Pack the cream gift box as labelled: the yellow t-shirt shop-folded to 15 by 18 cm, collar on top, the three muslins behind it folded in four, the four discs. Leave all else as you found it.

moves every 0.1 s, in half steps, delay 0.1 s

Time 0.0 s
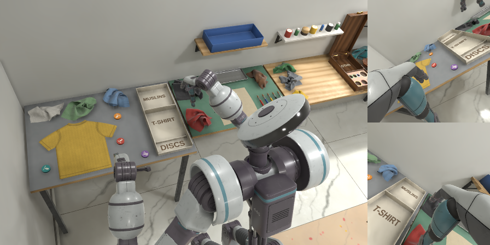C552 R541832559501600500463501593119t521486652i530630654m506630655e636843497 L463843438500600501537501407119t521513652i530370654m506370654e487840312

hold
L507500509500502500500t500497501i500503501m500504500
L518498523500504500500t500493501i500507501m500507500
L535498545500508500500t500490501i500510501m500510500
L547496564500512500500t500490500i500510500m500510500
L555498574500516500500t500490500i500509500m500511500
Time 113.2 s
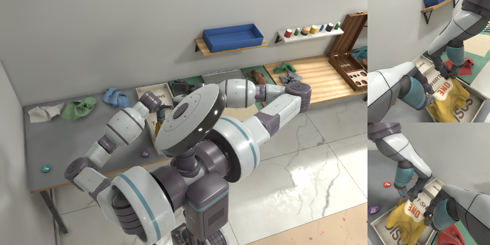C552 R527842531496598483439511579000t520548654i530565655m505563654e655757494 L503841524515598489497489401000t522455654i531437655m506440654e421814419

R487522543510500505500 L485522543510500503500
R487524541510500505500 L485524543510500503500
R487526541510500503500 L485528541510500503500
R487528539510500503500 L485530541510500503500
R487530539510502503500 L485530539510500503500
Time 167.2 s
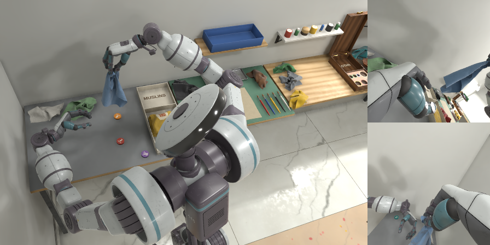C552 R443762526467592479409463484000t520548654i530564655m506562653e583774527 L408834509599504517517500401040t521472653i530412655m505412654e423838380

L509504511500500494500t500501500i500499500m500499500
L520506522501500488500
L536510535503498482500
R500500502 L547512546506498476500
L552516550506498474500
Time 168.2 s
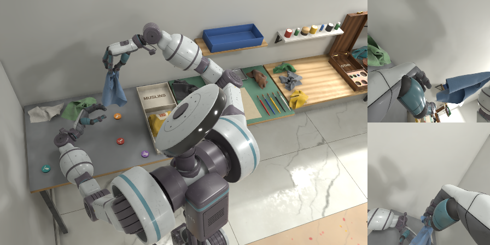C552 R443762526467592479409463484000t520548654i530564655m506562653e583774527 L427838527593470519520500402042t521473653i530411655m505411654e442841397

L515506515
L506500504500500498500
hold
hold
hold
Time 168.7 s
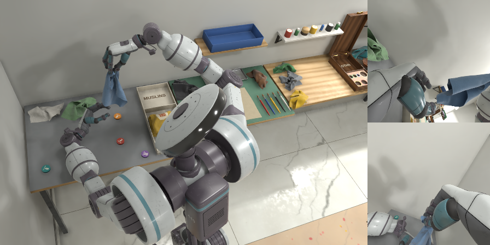C552 R443762526467592479409463484000t520548654i530564655m506562653e583774527 L429838529592466519520500402042t521473653i530411655m505411654e444841399

hold
hold
hold
hold
hold
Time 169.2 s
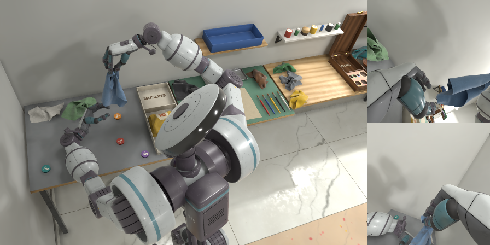C552 R443762526467592479409463484000t520548654i530564655m506562653e583774527 L429839529592466519520500402042t521473653i530411655m505411654e444841399

L506500502t500501500i500499500m500499500
L512498503t500504500i500496500m500496500
L520496505
L524492506
L526492506
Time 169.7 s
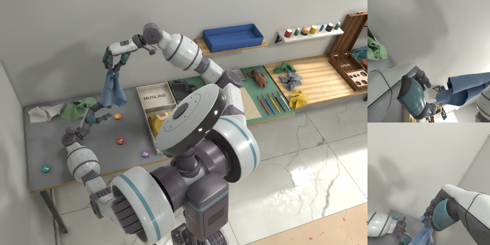C552 R443762526467592479409463484000t520548654i530564655m506562653e583774527 L433837530592466519520500402049t521476653i530407655m505407654e446842399

L526494504
L528492506
L528490506
L528490506
L526492506
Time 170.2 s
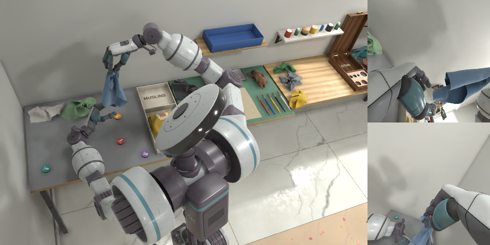C552 R443762526467592479409463484000t520548654i530564655m506562653e583774527 L440835531592466519520500402049t521477653i530407655m505407654e450844398

L526492506
L524490504
L522492504
L516494503e504504494
Le498502496
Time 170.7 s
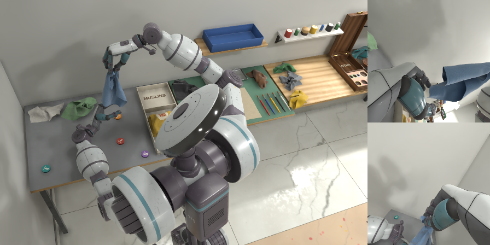C552 R443762526467592479409463484000t520548654i530564655m506562653e583774527 L445833532592466519520500402049t521477653i530407655m505407654e453845397

L502500500
hold
hold
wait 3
Lt500498500i500502500m501501500
Lt500495500i500506500m501505500
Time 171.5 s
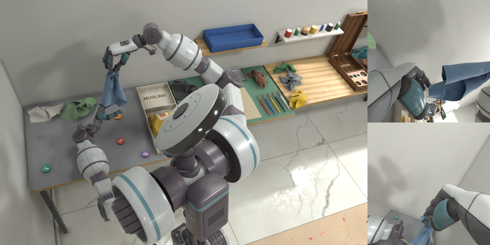C552 R443762526467592479409463484000t520548654i530564655m506562653e583774527 L445833532592466519520500402047t521476653i530408655m506408654e453845397

Lm500505500
Lt500496500i500506500m500505500
Lt500497500i500506500m500505500
Lt500497500i500506500m500505500
Lt500497500i500506500m500505500
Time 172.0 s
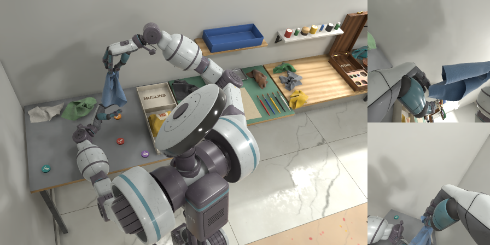C552 R443762526467592479409463484000t520548654i530564655m506562653e583774527 L445833532592466519520500402033t521470653i530417655m506416654e453845397

Lt500497500i500506500m500505500
Lt500496500i500506500m500505500
Lt500496500i500506500m500505500
Lt500496500i500506500m500505500
Lt500496500i500506499m500505500
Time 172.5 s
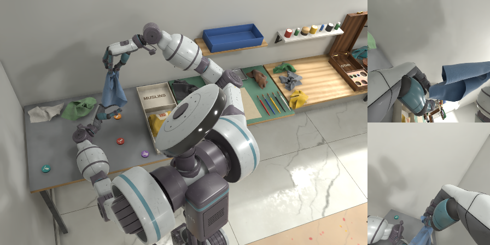C552 R443762526467592479409463484000t520548654i530564655m506562653e583774527 L445833532592466519520500402018t522464653i530428655m506424654e453845397

Lt500496500i500507499m500505500
Lt500496500i500506500m500505500
Lt500496500m500505500
Lt500496500i500505500m500505500
Lt500495500i500506499m500505500
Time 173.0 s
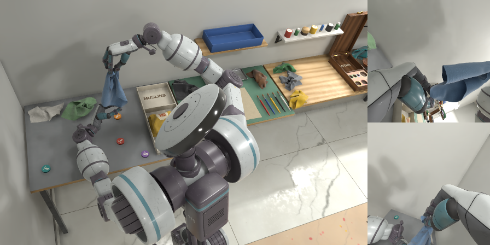C552 R443762526467592479409463484000t520548654i530564655m506562653e583774527 L445833532592466519520500402004t522458653i530436655m506432655e453845397

Lt500495500m500505500
Lt499495500m500505500
Lt500495500m500505500
Lt500494500
Lt500493500
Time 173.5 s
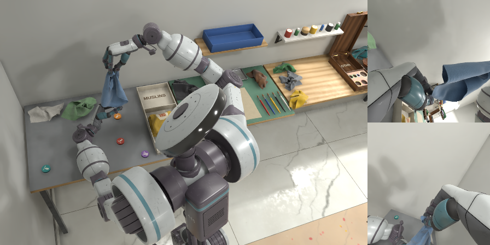C552 R443762526467592479409463484000t520548654i530564655m506562653e583774527 L445833532592466519520500402000t521454654i530437655m506439655e453845397

Lt500492499
Lt501487496i499509497m500503498
Lt503476490i499517493m500507496
Lt505466484i498525489m501510494
Lt505467485
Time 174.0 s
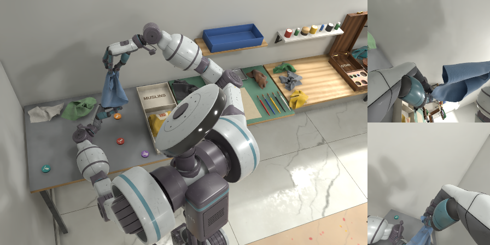C552 R443762526467592479409463484000t520548654i530564655m506562653e583774527 L445833532592466519520500402000t520450653i532438655m506442653e453845397

hold
hold
hold
hold
hold
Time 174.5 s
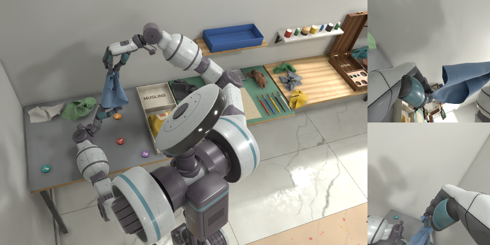C552 R443762526467592479409463484000t520548654i530564655m506562653e583774527 L445833532592466519520500402000t520450653i530438655m506442653e453845397

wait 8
R506504502498504500500 L490494495500500506500
R514508505496510498500 L477484488497498514500e460496475
R525512510494516494500 L461470481494496524500e419490454
R531516510495520492500 L454462477494496530500e390480440
R533522512493522491500 L452458474494498534500e386472442
R533524512493522491500 L454458475494498534500e401470451
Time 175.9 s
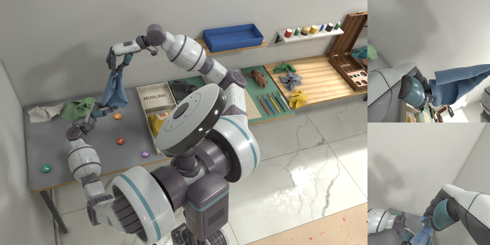C552 R449766529468593479406467498000t520548654i530564655m506562653e591773526 L436827528597486522522500402000t520450653i530438655m506442653e434842386

R531522514492524493500 L460454477492496533500
R531522512492524493500 L463450479492496533500
R529524510493522491500 L469448480494496534500
R527524510491522491500 L471446482494496534500
R525528512488522495500 L475446482496496534500
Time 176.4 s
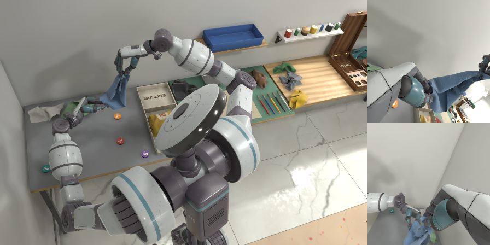C552 R456771531470593479405473517000t520548654i530564655m506562653e601772524 L428817523596513525525501403000t520450653i530438655m506442653e415834377

R525532510488520499500 L477442484496496534500
R525532510488520501500 L481440487496496534500
R525532510486520501500 L483438487496496534500
R525534508486520501500 L485436485498496534500
R523536508486520501500 L487434485498494534500
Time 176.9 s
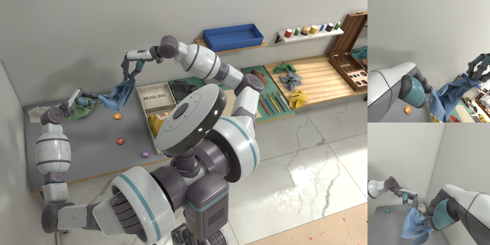C552 R462779534467591474410477537000t520548654i530564655m506562653e611773520 L423804520587541527528505404000t520450653i530438655m506442653e401822373

R523538508486520501500 L487430487498494534500
R522536506486520501500e537496485 L491428487496496534500
R522538506486520501500 L495428488496496534500
R520538505488520501500 L497428490496496532500
R516536503490516501500 L499440492496496528500
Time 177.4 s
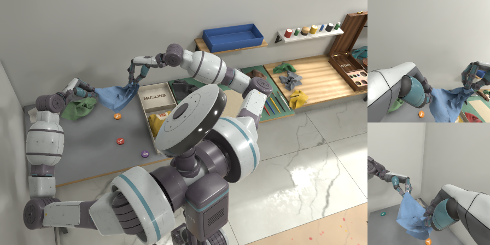C552 R468788535461587470418482555000t521548654i530564655m506562653e621773516 L420788516570565530530511405000t520450653i530438655m506442653e389809374

R510526501492512499500 L500452496499496520500
R504514502 L500476498499498512500
hold
R500500502500502500500
R500500500 L500500500
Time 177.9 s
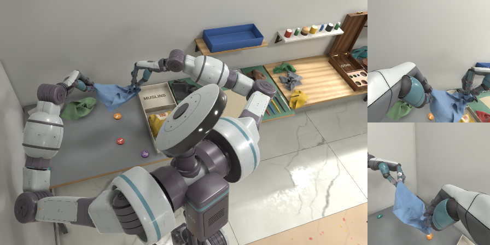C552 R469792535458585469423485562000t521548654i530564655m506562653e623774514 L419780515561574530531513406000t520450653i530438655m506442653e386804375

R500500500500500500500
hold
R500500500
hold
hold
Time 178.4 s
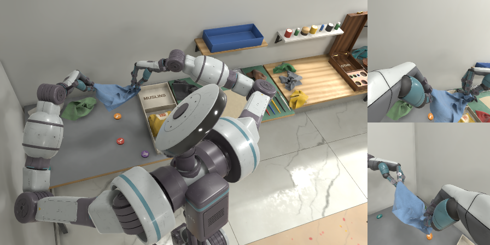C552 R469792535458585469423485562000t521548654i530564655m506562653e623774514 L420780515561573530531513406000t520450653i530438655m506442653e386804376

hold
hold
hold
hold
hold
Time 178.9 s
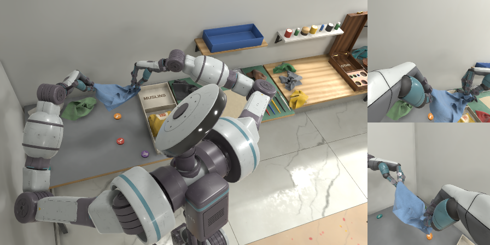C552 R469792535458585469423485561000t521548654i530564655m506562653e623774514 L420780515561573530531513406000t520450653i530438655m506442653e386804376

hold
hold
Le511512509
Le530534522
Le546550533
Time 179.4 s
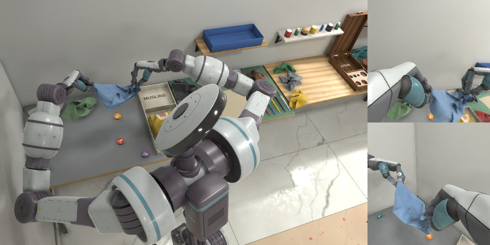C552 R469792535458585469423485561000t521548654i530564655m506562653e623774514 L419780515561573530531513406000t520450653i530438655m506442653e389807377

Le553552538
L502500502e555548540
Le557546544
Le559544544
Le561540547
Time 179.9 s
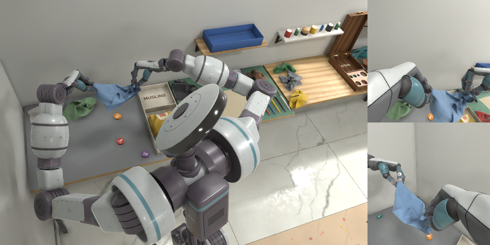C552 R469792535458585469423485562000t521548654i530564655m506562653e623774514 L419780515561573530531513406000t520450653i530438655m506442653e403819387

Le563534549
L502500500e561530547
Le542520533
hold
hold
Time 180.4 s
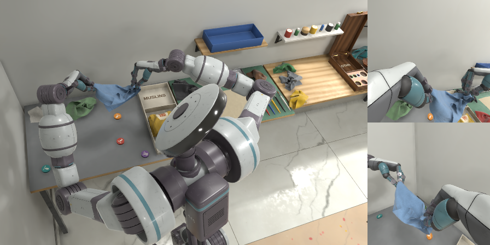C552 R469792536458585469423485562000t521548654i530564655m506562653e623774515 L420780516561573531531513406000t520450653i530438655m506442653e414825396

hold
hold
hold
hold
Rt505533486m500494497
Rt503520492i500489495m500503499
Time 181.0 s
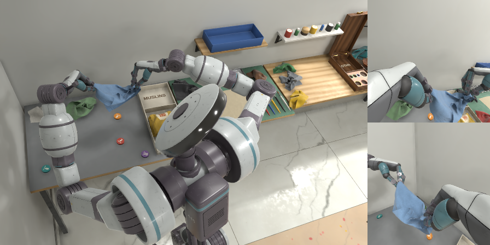C552 R469792535458585469423485561000t521548654i530564655m506562653e623774514 L420780516561573530531513406000t520450653i530438655m506442653e414825396

Rt501496498i500510500m500517501
Rt501481499i500520500m500523501
Rt501477500i499523499m500517501
Rt500483501m500512501
Rt500494501i500507500
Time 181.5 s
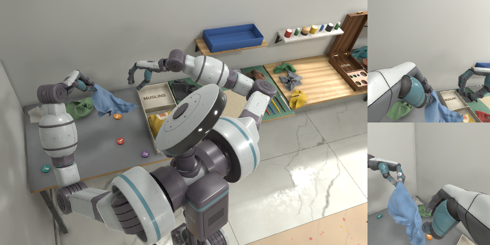C552 R469792535458585469423485562039t521527653i529588654m506586654e623774514 L420780516561573530531513406000t520450653i530438655m506442653e414825396

Rt500499500i500501500
hold
hold
hold
hold
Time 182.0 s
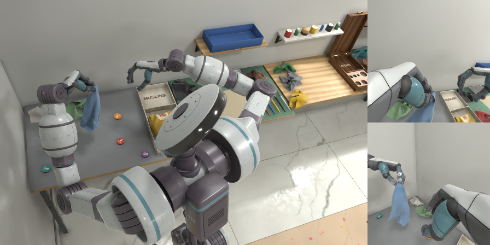C552 R469792535458585469423485562041t521527653i530588654m506588654e623774514 L419780516561573530531513406000t520450653i530438655m506442653e414825396

hold
hold
hold
R520502505496502502500 L504492502498500504500
R539506513490506505500 L506484506497500508500
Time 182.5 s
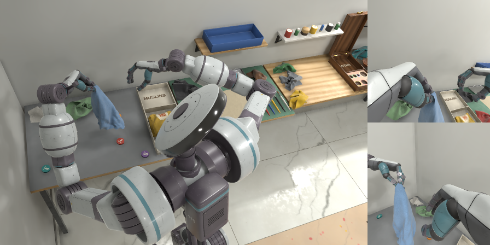C552 R470792536458585468423485562041t521527653i530588654m506588654e624774514 L419780516560574530531513406000t520450653i530438655m506442653e414825396

R557512518483508509500 L511474511497500516500
R559518516479510511500 L515472511497500520500
R543526509477512512500 L515472511497500518500
R520534499477514514500 L511478509499500514500
R503546492477512514500 L509484509499500512500
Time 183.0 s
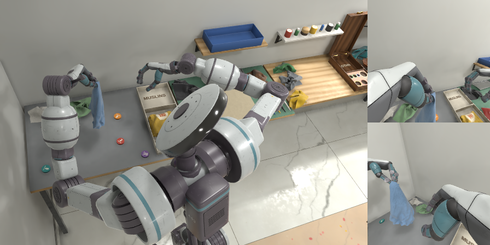C552 R481797538447574459430490571041t521527653i529588654m506588654e637770507 L422774518550582528529515406000t520450653i530438655m506442653e410818401

R497554490477512516500 L507484509499498512500
R493564487477514516500 L510484507499498512500
R489574483477514516500e503528486 L510486507499500512500
R480584478477512516500e493540489 L510490505499500512500
R470588476479512516500 L506492504501500510500
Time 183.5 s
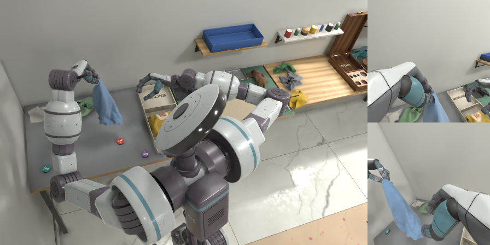C552 R478813534433557452440496580041t521527653i529588654m506588654e638776503 L424770520541587528528517406000t520450653i530438655m506442653e408814404

R466580475481510513500 L504496502501498508500
R471560480487508509500 L504496502500500506500
R483532489494506506500 L502496500500500504500
L500500500500500502500
hold
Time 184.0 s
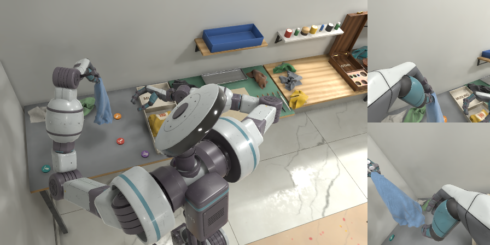C552 R472825530426546451445500584041t521527653i529588654m506588654e635787501 L425770520536589529528519406000t520450653i530438655m506442653e407813405

R502500500
hold
L500500500
hold
hold
